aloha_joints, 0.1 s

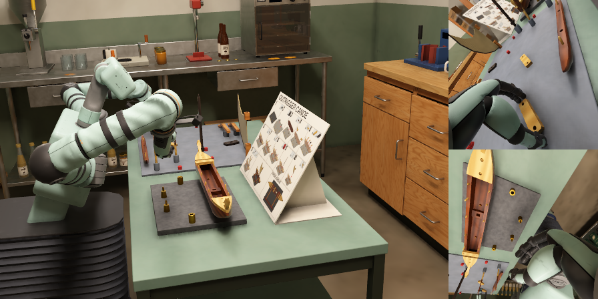R joints 100 130 -56 96 -67 134 -93, 403 -385 233, 31 93 -20, -43 -5 -90, 20, tips 13 23 105, 20 55 105, 5 56 105. L joints 117 140 -95 122 150 -72 -31, 406 425 20, 0 1 -100, -66 75 0, 67, tips 13 0 104, 20 -79 105, 6 -80 105. Torso joints 46. Base. Camera 321 -1630 626, 17 93 -32, 98 -19 -5
[2.045, 2.445, -1.649, 2.130, 2.626, -1.250, -0.543, 0.83, 0.013, 0.000, 0.104, 0.020, -0.079, 0.105, 0.006, -0.080, 0.105, 1.742, 2.271, -0.975, 1.671, -1.174, 2.331, -1.627, 0.25, 0.013, 0.023, 0.105, 0.020, 0.055, 0.105, 0.005, 0.056, 0.105, 0.046, 0.000, 0.000, 0.000]

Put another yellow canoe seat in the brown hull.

[2.045, 2.445, -1.649, 2.130, 2.625, -1.251, -0.542, 0.69, 0.013, -0.007, 0.104, 0.020, -0.074, 0.105, 0.006, -0.074, 0.105, 1.742, 2.271, -0.975, 1.672, -1.174, 2.332, -1.628, 0.25, 0.013, 0.023, 0.105, 0.020, 0.055, 0.105, 0.005, 0.056, 0.105, 0.046, 0.000, 0.000, 0.000]
